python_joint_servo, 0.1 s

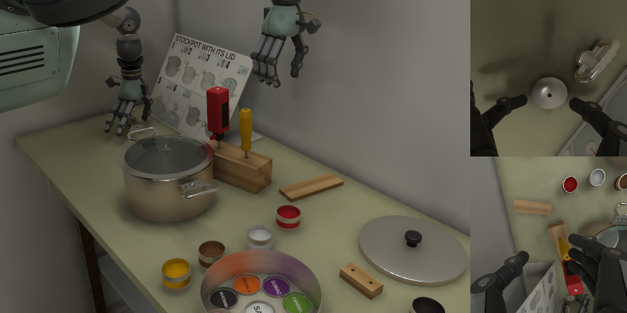R joints 110 16 -117 80 -73 22 -18, 603 -105 288, 0 0 -100, -99 15 0, 58, tips 0 -39 145, 23 37 146, 0 37 146, -23 37 146. L joints 82 42 -123 64 -53 9 -50, 577 418 26, 0 1 -100, 98 22 0, 58, tips 0 38 136, 23 -102 129, 0 -37 137, -23 -102 129. Torso joints 891. Base. Camera -158 -659 588, 65 59 -47, 67 -74 0
right.servo_j([1.923, 0.276, -2.035, 1.398, -1.270, 0.392, -0.322])
right.gripper.move(0.058)
right.move_thumb(0.000, -0.039, 0.145)
right.move_index(0.023, 0.037, 0.146)
right.move_middle(0.000, 0.037, 0.146)
right.move_ring(-0.023, 0.037, 0.146)
left.servo_j([1.433, 0.733, -2.149, 1.116, -0.919, 0.165, -0.872])
left.gripper.move(0.058)
left.move_thumb(0.000, 0.038, 0.136)
left.move_index(0.023, -0.102, 0.129)
left.move_middle(0.000, -0.037, 0.137)
left.move_ring(-0.023, -0.102, 0.129)
torso.move(0.891)
base.move(0.000, 0.000, 0.000)

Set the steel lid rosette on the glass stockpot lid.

right.servo_j([1.923, 0.276, -2.035, 1.399, -1.270, 0.391, -0.321])
right.move_index(0.023, 0.038, 0.146)
right.move_ring(-0.023, 0.038, 0.146)
left.servo_j([1.400, 0.713, -2.148, 1.085, -0.893, 0.160, -0.873])
left.move_index(0.023, -0.102, 0.130)
left.move_ring(-0.023, -0.102, 0.130)
